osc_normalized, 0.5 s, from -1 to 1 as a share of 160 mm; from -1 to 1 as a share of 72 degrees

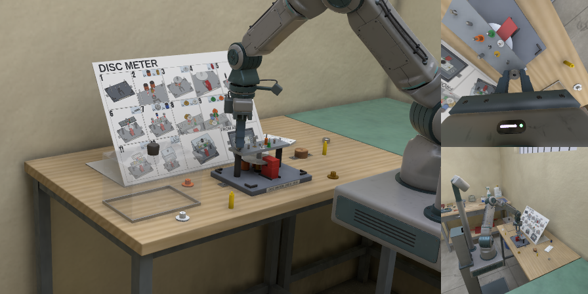R 487 228 114, 0 -1 -100, -79 61 0, 23. Base. Camera -737 1322 631, 73 -61 -31, -63 -78 5

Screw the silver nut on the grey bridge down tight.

[-0.003, 0.001, 0.000, 0.001, 0.001, 0.010, 0.30, 0.000, 0.000, 0.000]
